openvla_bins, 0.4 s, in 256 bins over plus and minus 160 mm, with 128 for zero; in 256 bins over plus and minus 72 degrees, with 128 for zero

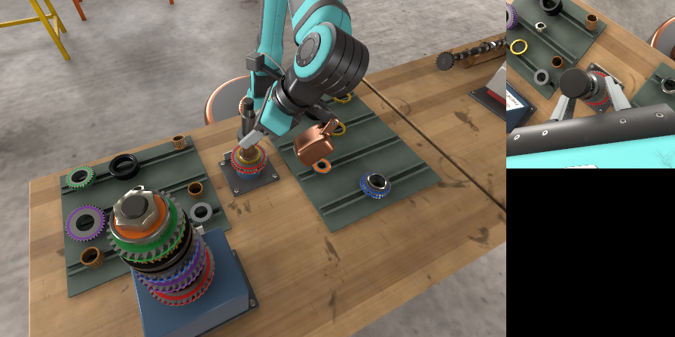R -7 -75 566, -53 36 76, 26 -79 56, 47. Camera 559, 1 -58 -82

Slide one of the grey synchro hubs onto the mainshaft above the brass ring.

128 144 151 131 121 132 92
